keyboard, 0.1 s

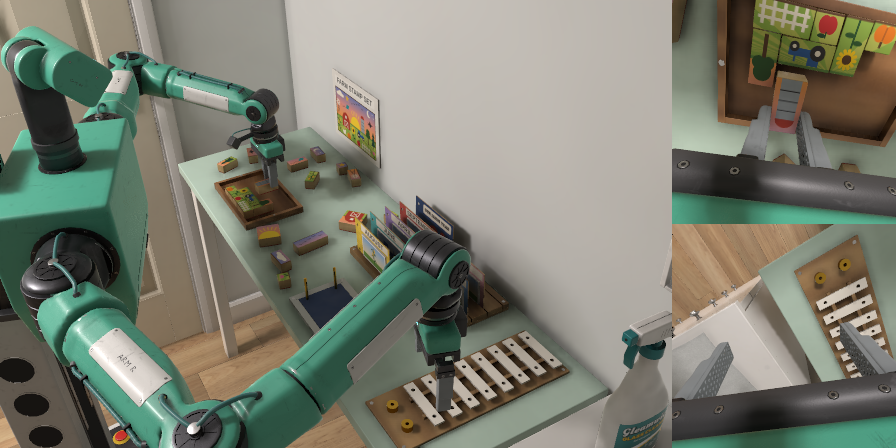R 97 784 737, 0 100 0, -15 0 99, 110. L -227 929 1574, 0 100 1, -46 -1 89, 26. Base. Camera 1004, -3 57 82, 100 6 0

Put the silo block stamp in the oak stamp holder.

L> a1 f5 s1 x10
